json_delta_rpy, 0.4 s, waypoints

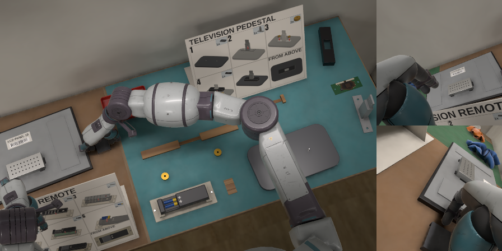R 901 49 12, 1 0 -100, 29 96 0, 30, tips 24 23 135, 24 93 136, 8 54 93. L 740 330 337, 0 0 -100, -100 0 0, 119, tips 21 14 152, 30 -130 154, 6 -130 154. Base. Camera 156 164 1757, 32 -21 -92, -61 -79 -3

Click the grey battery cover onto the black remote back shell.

{"right": {"position": {"x": 0.0, "y": -0.5, "z": -11.3}, "rotation": {"roll": 0.1, "pitch": 0.1, "yaw": 0.0}, "thumb": {"thumb_x": -0.1, "thumb_y": -0.1, "thumb_z": -0.8}, "index": {"index_x": -0.5, "index_y": -0.2, "index_z": 0.0}, "middle": {"middle_x": 0.0, "middle_y": 0.1, "middle_z": -0.6}}, "left": {"position": {"x": 0.4, "y": 0.0, "z": -0.3}}, "base": {"forward": -0.1, "left": 0.0, "turn_left": 0.0}}
